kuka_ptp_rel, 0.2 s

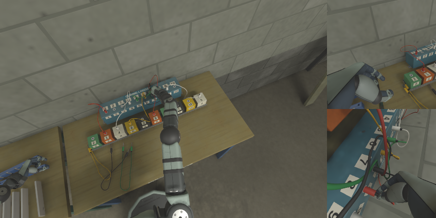R joints 107 16 -17 46 -27 2 -66, 757 -392 950, 60 -49 -63, 65 76 2, 0, tips 5 40 103, 14 42 105, 5 39 58, -8 34 51. L joints 158 17 -34 108 -45 -15 7, 507 304 1078, 8 -57 -82, -99 -13 0, 15, tips 13 -20 104, 13 -59 105, 5 -36 62, -8 -34 56. Torso joints 702. Base. Camera 119 -222 1915, 45 -13 -89, -39 -92 -6

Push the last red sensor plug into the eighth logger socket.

R: PTP_REL {A1 2.86, A2 -0.33, A3 -0.80, A4 1.86, A5 -0.32, A6 -0.78, A7 0.04}
R: SET_middle({middle_x -0.1, middle_y 0.6, middle_z -1.3})
R: SET_ring({ring_x 0.0, ring_y 0.0, ring_z -1.1})
L: PTP_REL {A1 0.45, A2 0.01, A3 -0.37, A4 0.50, A5 -0.15, A6 0.00, A7 -0.34}
L: GRIP(15.4)
